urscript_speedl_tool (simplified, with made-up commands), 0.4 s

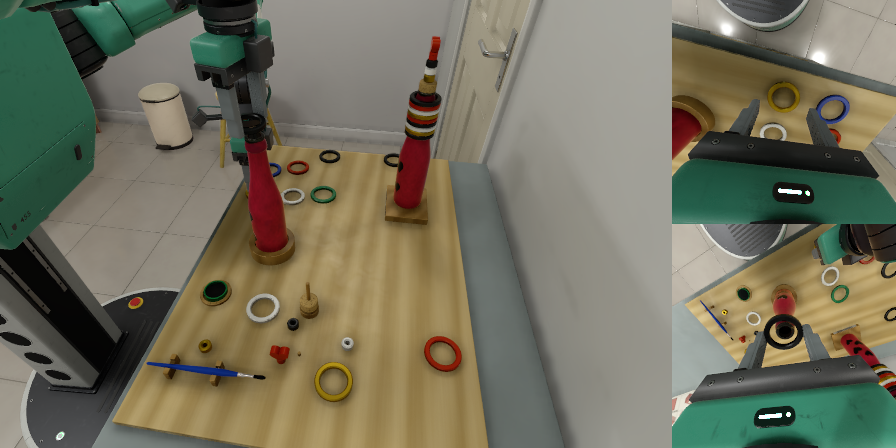R -127 252 490, 1 100 0, 39 -1 92, 54. L -175 479 663, -1 100 0, 8 0 100, 70. Base. Camera 542, 0 69 73, 100 -1 0

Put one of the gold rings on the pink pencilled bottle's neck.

right: speedl(in_tool([-0.016, 0.002, 0.024, 0.00, 0.00, 0.00]), a=5)
right: rq_move(153)
left: speedl(in_tool([0.000, 0.000, 0.002, 0.00, 0.00, 0.00]), a=5)
left: rq_move(92)
set_base([0.000, 0.000, 0.000])
